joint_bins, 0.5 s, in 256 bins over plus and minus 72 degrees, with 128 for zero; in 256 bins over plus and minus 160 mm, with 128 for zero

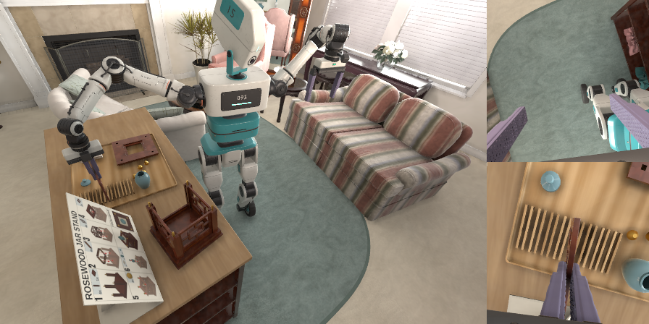R joints 36 121 -69 87 118 -65 128, 186 -691 959, 0 -1 -100, -29 96 0, 7. L joints 8 137 24 104 -36 102 -152, 298 325 1266, 0 0 -100, 0 -100 0, 128. Torso joints 390. Base. Camera 1061 -381 1716, -68 31 -67, 36 93 6

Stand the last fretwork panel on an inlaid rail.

124 132 163 147 123 107 115 0 128 128 128 128 128 128 128 255 128 128 128 128
